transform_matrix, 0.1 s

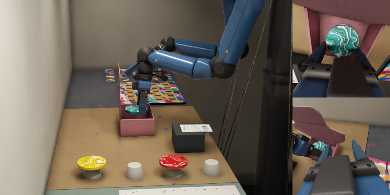R 493 -167 189, 78 35 -53, 41 -91 0, 66. L 468 -3 88, 9 1 -100, -3 -100 -1, 93. Base. Camera 652 1876 717, -10 -95 -30, -99 11 0
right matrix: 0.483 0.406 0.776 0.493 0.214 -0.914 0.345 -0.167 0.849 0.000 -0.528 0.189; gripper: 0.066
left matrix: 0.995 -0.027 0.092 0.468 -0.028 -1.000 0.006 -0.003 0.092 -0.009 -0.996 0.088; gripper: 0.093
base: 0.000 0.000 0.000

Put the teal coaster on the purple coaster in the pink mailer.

right matrix: 0.482 0.406 0.776 0.493 0.214 -0.914 0.345 -0.167 0.849 0.000 -0.528 0.189
left matrix: 0.995 -0.027 0.093 0.467 -0.028 -1.000 0.006 -0.003 0.093 -0.009 -0.996 0.083; gripper: 0.083
